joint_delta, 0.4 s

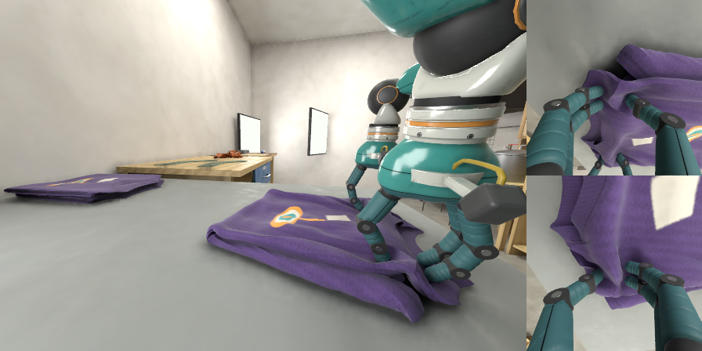R joints 80 111 -70 115 98 -65 -15, 411 -456 28, 5 -1 -100, 75 66 3, 30, tips 0 -24 146, 12 23 147, -12 23 147. L joints 150 -9 -99 80 -70 54 154, 267 -293 30, 13 -15 -98, 76 65 0, 30, tips 0 24 146, 12 -23 147, -12 -23 147. Torso joints 386. Base. Head -28 10. Camera 178 -44 167, 87 -46 -17, -47 -88 0

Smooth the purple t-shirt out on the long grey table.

R495511496504503509492510t500495500i500506500m500506500 L506490502496497498509510t500505500i500495500m500496500 B500500500 E501500
